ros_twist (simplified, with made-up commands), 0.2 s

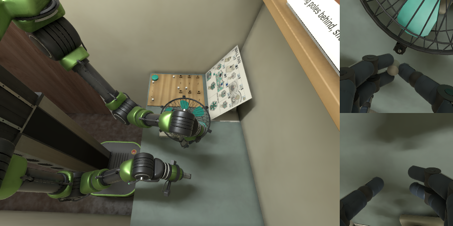R 544 -159 136, 34 7 -94, -93 18 -32, 30, tips 0 -24 146, 12 23 147, -12 23 147. L 578 -29 210, -9 -4 -100, 92 38 -9, 3, tips 0 10 146, 12 -12 147, -12 -9 147. Base. Camera 498 -269 877, -1 51 -86, 100 3 0

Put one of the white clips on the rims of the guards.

right_twist: {linear: {x: 0.000, y: 0.000, z: 0.000}, angular: {x: 0.00, y: 0.00, z: 0.00}}
right_gripper: {position: 0.030}
right_thumb: {thumb_x: 0.000, thumb_y: 0.000, thumb_z: 0.000}
right_index: {index_x: 0.000, index_y: 0.000, index_z: 0.000}
right_middle: {middle_x: 0.000, middle_y: 0.000, middle_z: 0.000}
left_twist: {linear: {x: -0.002, y: 0.005, z: 0.000}, angular: {x: 0.00, y: 0.00, z: 0.00}}
left_gripper: {position: 0.000}
left_thumb: {thumb_x: 0.000, thumb_y: 0.000, thumb_z: 0.000}
left_index: {index_x: 0.000, index_y: 0.000, index_z: 0.000}
left_middle: {middle_x: 0.000, middle_y: 0.000, middle_z: 0.000}
cmd_vel: {linear: {x: 0.000, y: 0.000}, angular: {z: 0.00}}
